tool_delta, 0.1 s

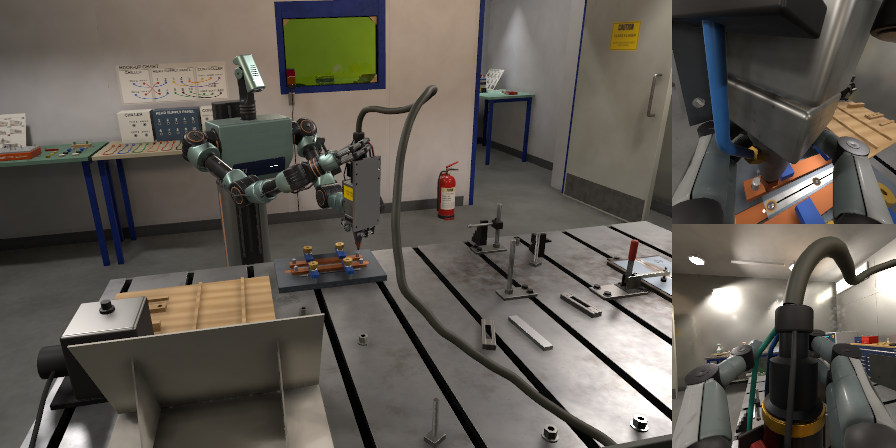R 78 286 1487, 91 -42 -5, -5 1 -100, 27, tips 0 -31 144, 12 15 147, -12 12 146. L 39 558 1480, -32 7 -94, -94 -16 30, 24, tips 0 21 146, 12 -21 147, -12 -19 147. Base. Camera 707, -1 34 94, 100 4 0

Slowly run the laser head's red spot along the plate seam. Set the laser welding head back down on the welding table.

R499488505504498498485t500519495i500480492m500480492 L524498496502503504501t500500500i500498500m500500500 B500500500
